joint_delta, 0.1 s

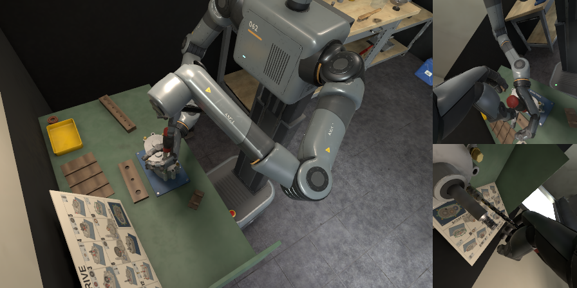R joints 6 34 -50 101 -79 -24 11, 541 -32 1067, 99 -16 0, 16 98 -15, 14, tips 17 32 124, 25 62 125, 6 62 124, -14 63 121. L joints 58 40 -45 114 96 -85 -44, 454 -29 1202, 13 1 -99, 51 86 8, 50, tips 17 -14 124, 27 -81 125, 6 -81 125, -13 -40 66. Torso joints 843. Base. Camera 698 393 1807, -42 -39 -82, -77 62 10

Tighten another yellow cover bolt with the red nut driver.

R500500500500501500499499t500500500i500500500m500499500r500500500 L495495490496496498466497t500501500i500502500m500502500r500500501
